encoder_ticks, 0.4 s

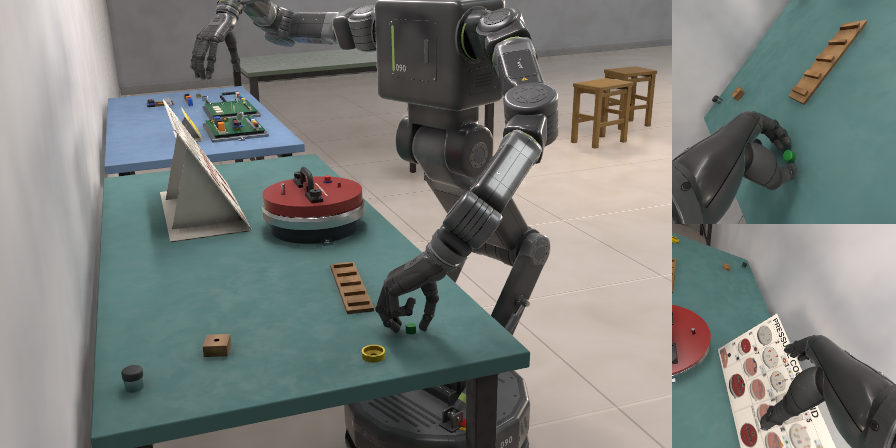R joints 72 83 -46 119 91 -79 16, 394 -345 358, 0 0 -100, 94 34 0, 96, tips 15 -12 123, 21 106 124, 4 106 125, -13 107 122, -28 104 102. L joints 61 49 -76 34 126 -61 -85, 531 469 18, -1 0 -100, -62 78 1, 30, tips 15 -24 124, 23 -69 126, 6 -69 126, -10 -40 66, -22 -39 60. Torso joints 350. Base. Camera 1301 1298 609, -57 -75 -34, -79 61 -5
2871,2990,1530,3398,3079,1155,2232,96,15,-12,123,21,106,124,4,106,125,-13,107,122,-28,104,102,2740,2610,1183,2439,3484,1358,1076,30,15,-24,124,23,-69,126,6,-69,126,-10,-40,66,-22,-39,60,350,0,0,2048

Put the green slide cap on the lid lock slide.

2871,2990,1530,3398,3079,1155,2232,96,15,-12,123,21,106,124,4,106,125,-13,107,122,-28,104,102,2739,2608,1184,2436,3484,1358,1074,21,15,-28,125,23,-63,126,6,-63,126,-10,-40,66,-22,-39,60,350,0,0,2048
